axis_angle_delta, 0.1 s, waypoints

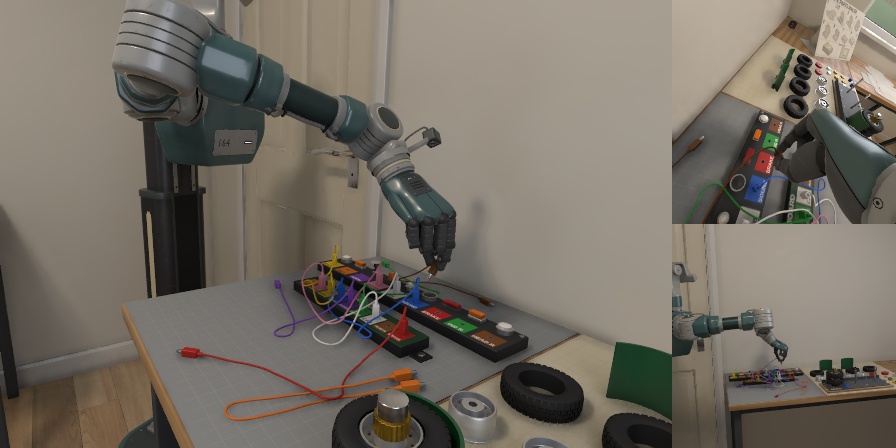R 626 -96 105, 10 17 -98, 86 -51 0, 0, tips 15 37 124, 16 57 125, 7 45 63, -10 43 56, -22 42 51. Base. Camera 810 -708 293, -50 84 -21, 86 52 3

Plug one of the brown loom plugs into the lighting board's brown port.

position: -0.4 -1.0 0.1; rotation: 0.37 -0.29 -0.89 13.8; thumb: 0.1 0.9 -0.3; index: 0.1 -0.9 -0.3; middle: 0.0 -0.1 0.0; ring: 0.0 -0.1 0.0; little: 0.1 -0.1 0.1
base: 0.0 0.0 0.0
